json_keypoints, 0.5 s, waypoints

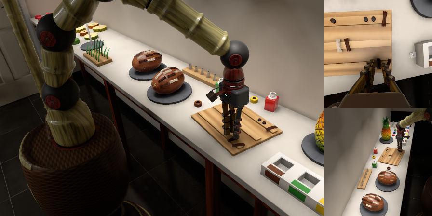R 524 -343 904, 1 -3 -100, 0 -100 3, 22. Base. Camera 48 -921 1510, 30 77 -55, 90 -43 -11
{"arm": {"points": [523.1, -338.6, 1024.1, 523.9, -321.6, 903.5, 523.9, -363.6, 904.9]}, "base": [0.0, 0.0, 0.000]}

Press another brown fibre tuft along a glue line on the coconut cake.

{"arm": {"points": [525.7, -337.3, 1009.8, 526.2, -320.2, 889.2, 526.6, -362.2, 890.6]}}
